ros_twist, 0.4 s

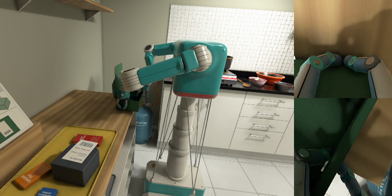R 370 -148 826, 52 14 -84, -15 -96 -25, 2, tips 0 -24 121, 90 0 114, 0 -9 113, -89 0 114. L 436 79 825, 8 2 -100, 69 72 7, 9, tips 0 11 122, 12 0 123, 0 -11 123, -12 0 123. Base. Camera 201 1055 1303, 7 -93 -37, -99 -10 7

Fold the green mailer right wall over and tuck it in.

right_twist: {linear: {x: -0.002, y: 0.002, z: -0.001}, angular: {x: -0.05, y: -0.01, z: -0.05}}
right_gripper: {position: 0.000}
right_thumb: {thumb_x: 0.000, thumb_y: -0.003, thumb_z: 0.006}
right_index: {index_x: -0.012, index_y: 0.000, index_z: 0.008}
right_middle: {middle_x: 0.000, middle_y: 0.002, middle_z: 0.016}
right_ring: {ring_x: 0.006, ring_y: 0.000, ring_z: 0.003}
left_twist: {linear: {x: 0.000, y: 0.000, z: 0.000}, angular: {x: 0.00, y: 0.00, z: 0.00}}
left_gripper: {position: 0.001}
left_thumb: {thumb_x: 0.000, thumb_y: 0.000, thumb_z: 0.000}
left_index: {index_x: 0.005, index_y: 0.000, index_z: 0.010}
left_middle: {middle_x: 0.000, middle_y: 0.000, middle_z: 0.000}
left_ring: {ring_x: 0.000, ring_y: 0.000, ring_z: 0.000}
cmd_vel: {linear: {x: 0.000, y: 0.000}, angular: {z: 0.000}}
